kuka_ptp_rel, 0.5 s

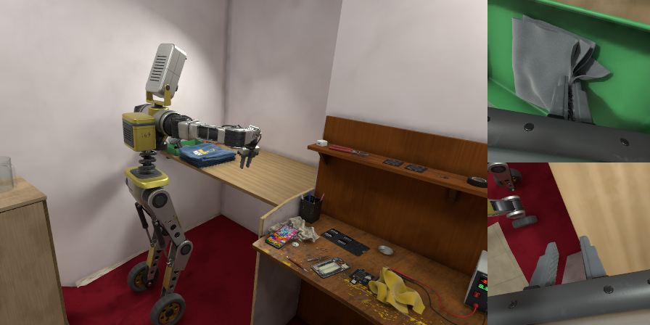R joints 95 75 -101 111 101 -74 -52, 394 -299 969, 2 26 -97, 100 -7 0, 30. L joints 10 28 28 90 28 -85 -110, 448 520 853, 46 9 -88, -88 -9 -47, 4. Torso joints 444. Base. Camera -599 -1417 1492, 63 71 -32, 76 -64 6

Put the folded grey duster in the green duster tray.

L: PTP_REL {A1 -2.38, A2 -0.28, A3 1.07, A4 2.29, A5 -0.29, A6 0.51, A7 0.22}
L: GRIP(0.0)
